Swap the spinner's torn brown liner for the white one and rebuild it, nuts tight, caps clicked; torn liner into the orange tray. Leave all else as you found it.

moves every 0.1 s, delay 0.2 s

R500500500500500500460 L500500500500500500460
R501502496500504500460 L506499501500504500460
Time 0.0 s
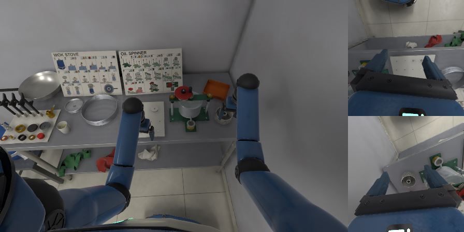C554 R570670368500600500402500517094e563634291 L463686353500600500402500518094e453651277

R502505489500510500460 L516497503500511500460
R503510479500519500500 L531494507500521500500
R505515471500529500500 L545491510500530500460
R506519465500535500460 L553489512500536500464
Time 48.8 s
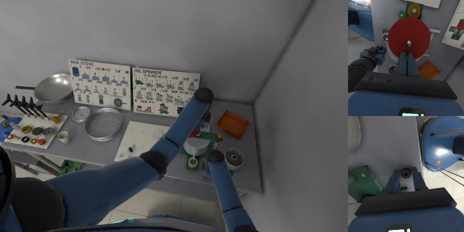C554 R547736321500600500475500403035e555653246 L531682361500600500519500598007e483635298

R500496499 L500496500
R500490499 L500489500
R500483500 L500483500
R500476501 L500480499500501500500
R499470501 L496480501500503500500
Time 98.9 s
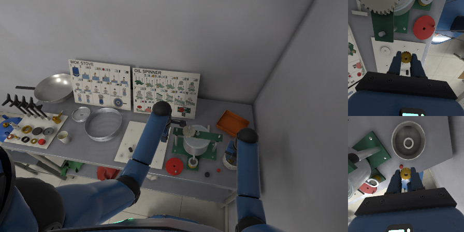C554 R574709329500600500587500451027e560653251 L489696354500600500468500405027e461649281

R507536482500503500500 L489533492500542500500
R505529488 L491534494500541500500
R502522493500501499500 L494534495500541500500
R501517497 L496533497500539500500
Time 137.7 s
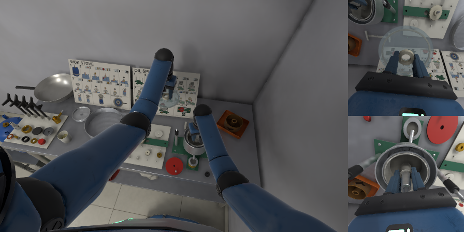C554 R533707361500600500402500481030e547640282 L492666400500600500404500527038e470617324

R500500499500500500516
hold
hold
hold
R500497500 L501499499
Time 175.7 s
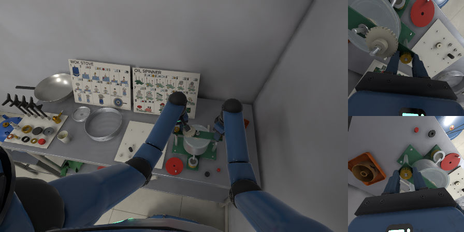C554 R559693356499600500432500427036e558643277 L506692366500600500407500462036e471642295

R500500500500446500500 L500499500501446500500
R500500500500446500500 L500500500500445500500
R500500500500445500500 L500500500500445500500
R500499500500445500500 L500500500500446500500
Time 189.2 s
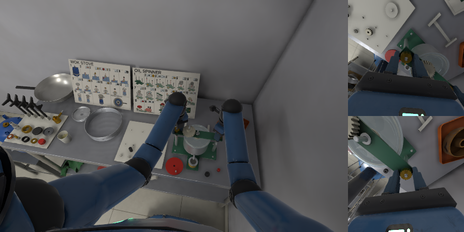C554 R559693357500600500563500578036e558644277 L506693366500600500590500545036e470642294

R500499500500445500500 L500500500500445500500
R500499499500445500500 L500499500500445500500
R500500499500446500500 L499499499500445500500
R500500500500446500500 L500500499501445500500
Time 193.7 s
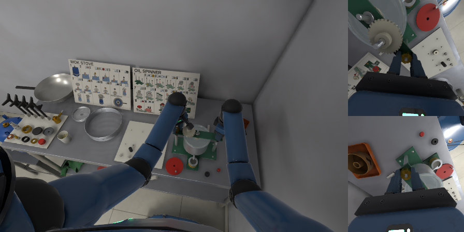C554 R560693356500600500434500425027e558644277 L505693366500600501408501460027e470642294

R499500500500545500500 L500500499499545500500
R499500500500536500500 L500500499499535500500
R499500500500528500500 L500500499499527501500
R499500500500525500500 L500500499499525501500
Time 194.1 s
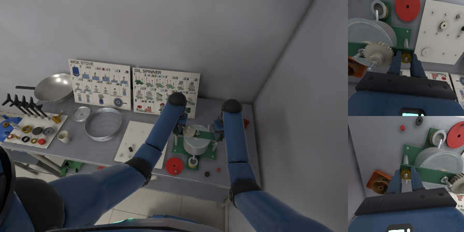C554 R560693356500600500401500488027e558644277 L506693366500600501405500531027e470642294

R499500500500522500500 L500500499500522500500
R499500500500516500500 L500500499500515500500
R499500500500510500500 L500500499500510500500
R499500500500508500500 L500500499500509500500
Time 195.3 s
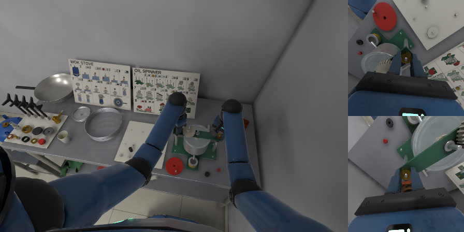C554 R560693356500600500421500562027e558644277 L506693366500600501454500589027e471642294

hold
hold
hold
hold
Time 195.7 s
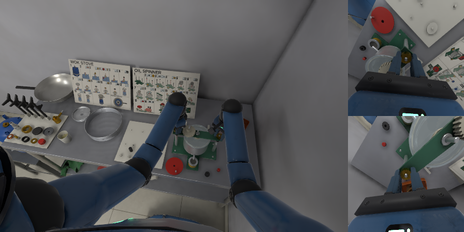C554 R560693356500600500427500568027e558643277 L506693366500600501462499593027e471642295

R500500500500503500500 L500500500500503500500
R500500500500507500500 L500500500500507500500
R500500500500507500500 L500500500500507500500
hold
hold
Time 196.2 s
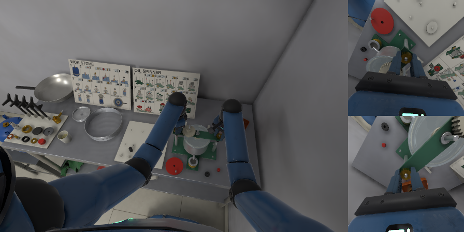C554 R559693356500600500430500571027e558643277 L506693366500600501466500594027e471642295

R500500500500503500512 L500500500500502500510
hold
hold
hold
hold
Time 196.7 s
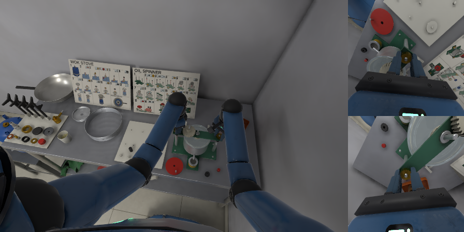C554 R560693356500600500431500572027e558643277 L506693366500600501467500594027e471642295

hold
R500498499 L500498499
R500490499500500500500 L500490499500500500500
R500482497 L498482498500498500500
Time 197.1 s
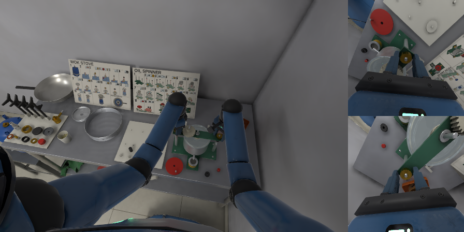C554 R560693356500600500432500573039e558643277 L506693366500600501468500595037e471642294

R500480488500499500500 L490482495499493500500
R501484478500498500500 L481488490499487500500
R503496470500497500500 L471503486500482500500
R504509465500497500500 L463518485500479500500
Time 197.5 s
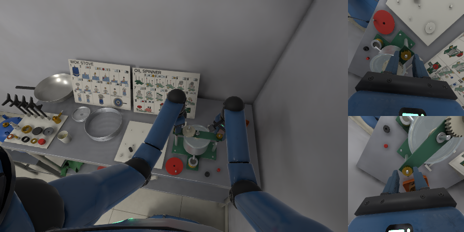C554 R560687354500600500432500573039e558644276 L504687365500600500464500593037e470642294

R505526466500497500500 L462532485500476500500
R505540470500496500500 L464541487500473500500
R505549474499496500500 L465545489500473501500
R505553478499496500500 L467546490500473501500
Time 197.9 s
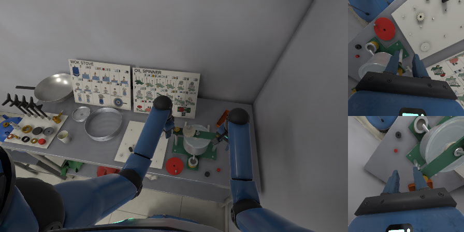C554 R561691340500600500428499570039e558650262 L489694359501600500436500577037e462648285

R505553483500496500500 L469546490500474500500
R503551488501496499500 L471543490500476500500
R501544492501497499500 L475536491500479501500
R501535495500497500500 L480529493500483501500
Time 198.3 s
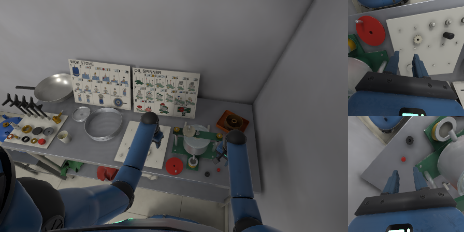C554 R563714330499600499424500565039e558653251 L474715354501600500410501544037e456651277

R501525498 L486520496501488500500
R500516500501499500500 L492513497501493500500
R500507500 L496506498500497500500
hold
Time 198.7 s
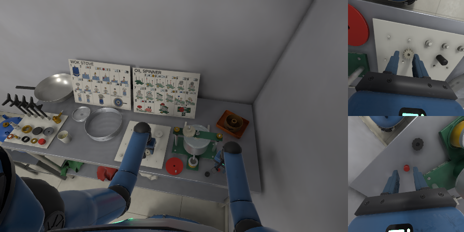C554 R564730328500600499421500562039e558653251 L465728351500600500402500518037e454652274

R500499500500500500500
hold
L500501501
L500504503500501500500
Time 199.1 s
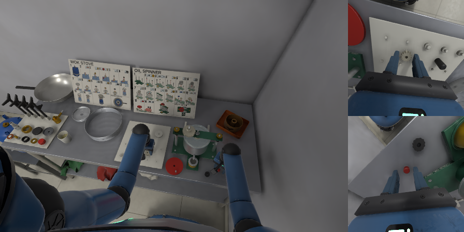C554 R564732328500600500421500561039e558653251 L464730351500600500401500516037e453652274

L500508504500502500500
L500510503
L499509501
L499506500
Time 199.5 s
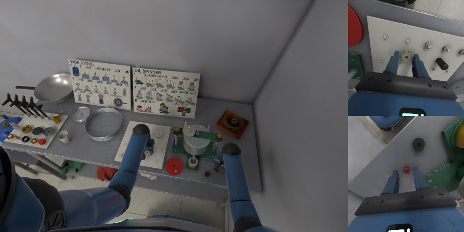C554 R564732328500600500421500561039e558653251 L464732352500600500402500517037e454651276

L500502500
hold
hold
hold
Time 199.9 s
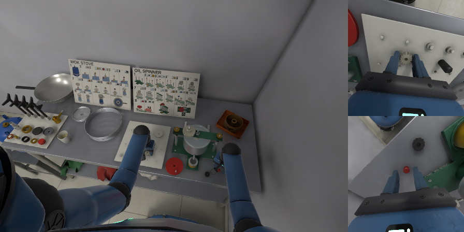C554 R564732328500600500421500561039e558653251 L464735352500600500402500517037e454651277

L500499500500500500463
hold
hold
hold
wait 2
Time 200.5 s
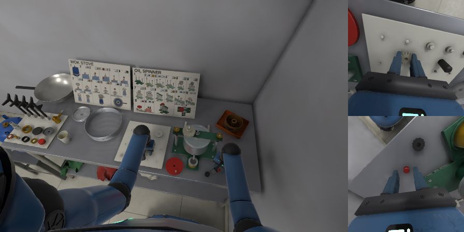C554 R564732328500600500421500561039e558653251 L464734352500600500402500517026e454651277

L500499500
L500491500
L501481500500502500500
L506470499500510500500
L514461498500518500500
L525457498500523500500
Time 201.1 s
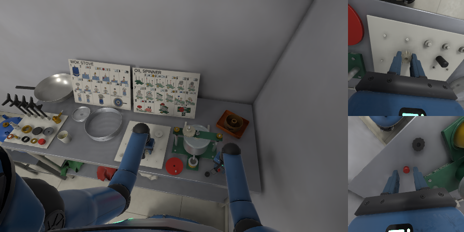C554 R564732328500600500421500561039e558653251 L464728352500600500402500521026e454651276

L534457497500526500500
L540459497499527500500
L544462497499528500500
L546464497499528500500
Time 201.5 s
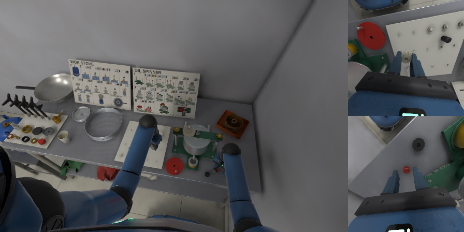C554 R564732328500600500421500561039e558653251 L476709351500600501416500554026e455652273

L547465497500527500500
L549467496500527500500
L550468496499528500500
L551471498499528500500
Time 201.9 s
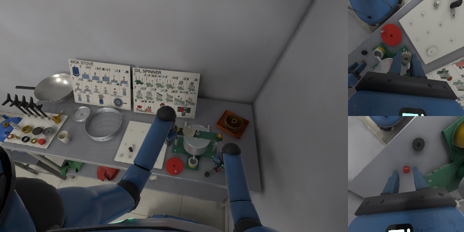C554 R564732328500600500421500561039e558653251 L497694350500600501446499584026e462650278

L551476501500527499500
L547485508500524499500
L541493515500521500500
L530501522500519499500
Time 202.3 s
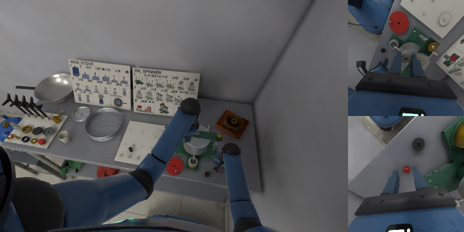C554 R564732328500600500421500561039e558653251 L519682350500600500485500599026e473645286

L519508525500516499500
L511508520500511499500
L506505513501507499500
L502503506501504500500
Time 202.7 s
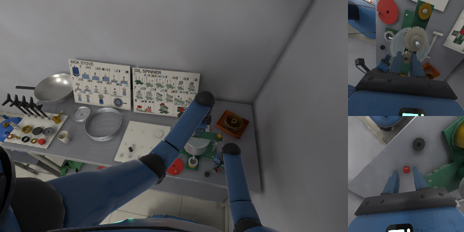C554 R564732328500600500421500561039e558653251 L532684359500600499513501599026e483637295

hold
hold
L500500500
hold
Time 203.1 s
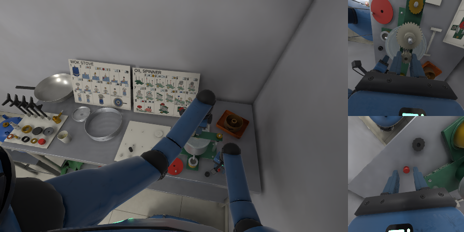C554 R564732328500600500421500561039e558653251 L533685361500600500518500598026e485635298

R500500500500500500493
R499502500 L500502500
R499504500500501500500 L500503500
R499505500 L500504500
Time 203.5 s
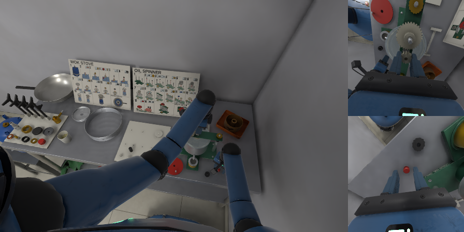C554 R564732328500600500421500561039e558653251 L533685361500600500518500598026e485635298

R499505500500501500500 L500505500
R499505500 L500505500
R500505500 L500504500
R500505500 L500504500
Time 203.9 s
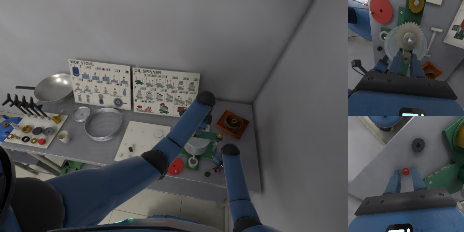C554 R563735328500600500422500562032e558652252 L533687361500600500518500598026e485635298

R500504500 L500505500
L500505500
L500504500
R500500500 L500504500
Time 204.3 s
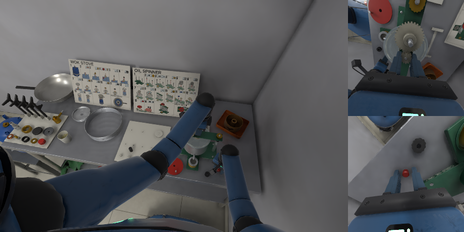C554 R563737328500600500422500562032e558652252 L533689361500600500518500598026e485635298

L500504500
L500504500
L500504500
hold
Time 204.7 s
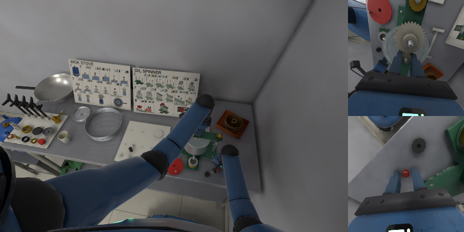C554 R563737328500600500422500562032e558652252 L533691361500600500518500598026e485635298

L500501500
hold
hold
R500500500500500500468 L500501500500500500512
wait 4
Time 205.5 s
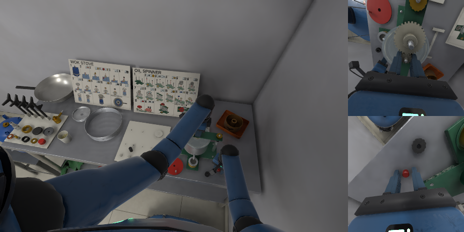C554 R564737328500600500422500562032e558652253 L533692362500600500518500598026e485635298

hold
hold
hold
R500497500 L500495500
R500493500 L500487500
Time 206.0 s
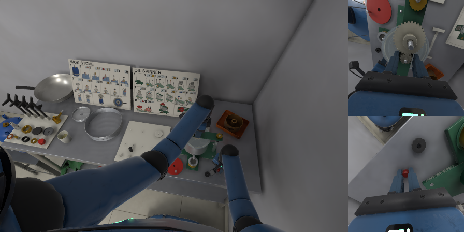C554 R563737328500600500422500562017e558652252 L533692361500600500518500598038e485635298

R500488499500498500500 L498480495500503500500
R500484500500496500500 L495478488500509500500
R498481502500491500500 L489484478500515500500
R496477503500484500500 L481494468499518500500
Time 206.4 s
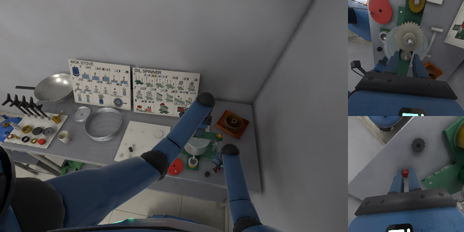C554 R563734328500600500421500561017e558653251 L533687361500600500520500598038e484635297

R494473505500478500500 L475506463499521500500
R493470507499475500500 L471517462500524500500
R492469508499474500500 L470527464500525500500
R492469508500474500500 L472535467499525500500
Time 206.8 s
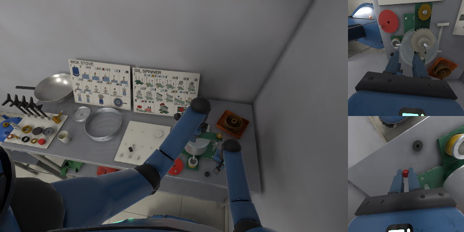C554 R562724329500600501409500542017e558653250 L525684348500600500545500589038e477643287

R491470509500474500500 L476540472499524500500
R490471510500474500500 L478543475500524500500
R490471511499474500500 L480545478500524500500
R488472513499474500500 L484545483500523500500
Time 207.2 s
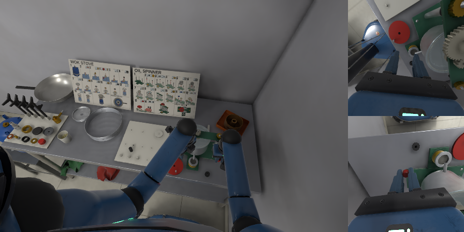C554 R559710333500600500400500502017e557652253 L513698334500600500575500566038e464651271

R486474514500474500500 L489541488500521500500
R485475515500474500500 L493535493500517500500
R484477517500473500500 L496527496500512500500
R483479518500474500500 L499517498501508500500
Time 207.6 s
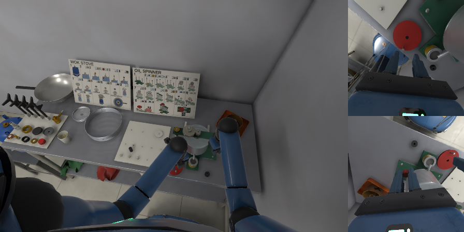C554 R553697339500600500407500462017e556651260 L506718326500600500594500535038e458653263

R482480518500474500500 L500509499501505500500
R482481519500474500500
R481485520500475501500 L500500500
R482489519500477501500
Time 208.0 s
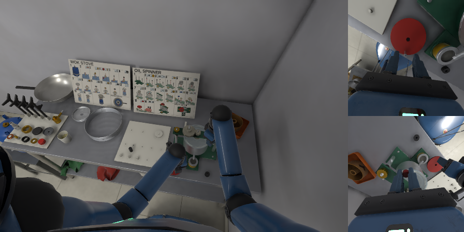C554 R545688346500600500431500428017e553647269 L505727324500600500598500522038e457653262

R484494518500480500500
R486499517500482500500
R488502514500485500500 L500500500
R490503511501488500500
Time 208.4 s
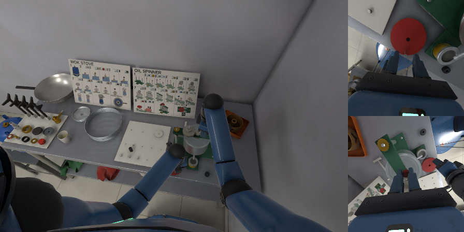C554 R538683355500600500460500408017e550642279 L505727325500600500598500522038e457653262

R493502509501491500500
R496501506500494500500
R498501503500496500500
hold
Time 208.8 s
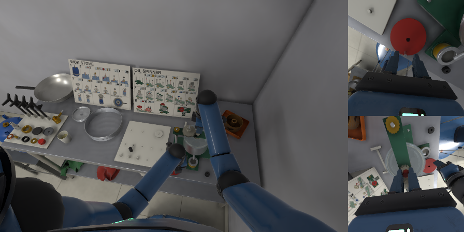C554 R533684361500600500479500402017e548639283 L505727325500600500598500522038e457653262

hold
hold
R500501499 L500501500500500500486
R500503499 L500503500
R500505500 L500504500500501500500
